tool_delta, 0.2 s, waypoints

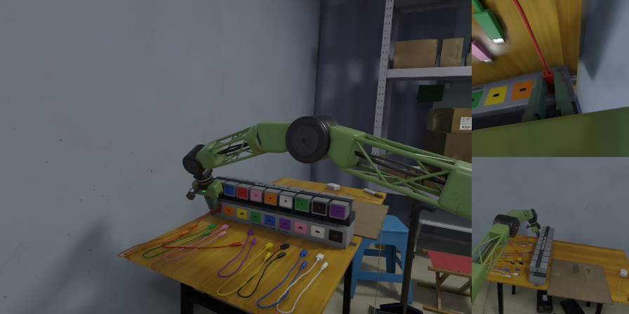R -80 434 1197, 22 91 35, -84 1 54, 15. Base. Camera 472, 0 18 98, 100 -1 0

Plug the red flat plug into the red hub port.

R490501505500499500493
